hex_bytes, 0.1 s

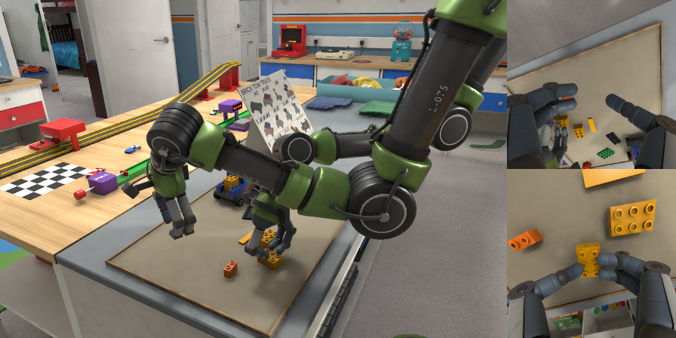R 24 507 659, 0 100 0, 70 0 71, 17, tips 0 -19 129, 12 15 131, -12 15 131. L -171 413 628, 0 100 0, -57 0 82, 36, tips 0 27 130, 12 -26 130, -12 -27 131. Base. Camera 533, -1 41 91, 100 3 0

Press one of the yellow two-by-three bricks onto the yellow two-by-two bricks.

7FC7FE7E0800800800FEF800800800800800800800800800800800800800800800B5A800800800800800800800800800800800800
